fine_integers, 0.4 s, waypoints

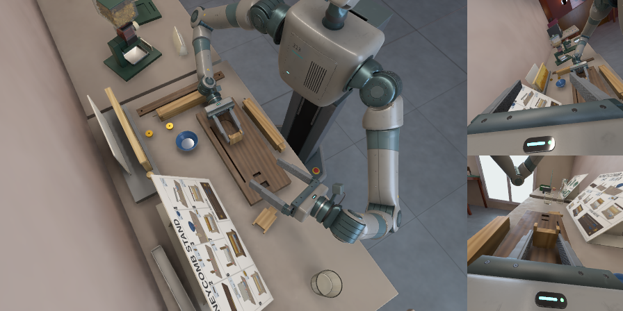R 373 -106 74, 26 93 -25, 96 -27 0, 60. L 513 165 371, 7 -98 -19, -93 0 -37, 128. Base. Camera 819 313 1178, -31 -29 -91, -70 71 1
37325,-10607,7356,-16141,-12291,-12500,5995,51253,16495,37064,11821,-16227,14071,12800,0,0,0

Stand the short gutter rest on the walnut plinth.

37272,-10575,5596,-16226,-12320,-12384,4995,51307,16503,37056,11818,-16228,14076,12800,4,4,2
